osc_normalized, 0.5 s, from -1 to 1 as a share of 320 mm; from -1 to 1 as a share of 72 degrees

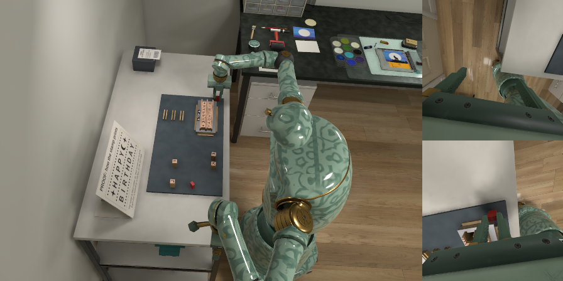R 415 -487 869, 1 1 -100, -99 -10 -1, 19. L 349 307 1011, 0 -1 -100, 0 -100 1, 110. Base. Camera 398 752 2165, 1 -59 -80, -99 -11 7

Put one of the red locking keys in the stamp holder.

[0.055, 0.045, 0.148, 0.001, 0.004, -0.007, 1.00, 0.000, 0.000, 0.000, 0.000, 0.000, 0.000, -1.00, 0.000, 0.000, 0.000]
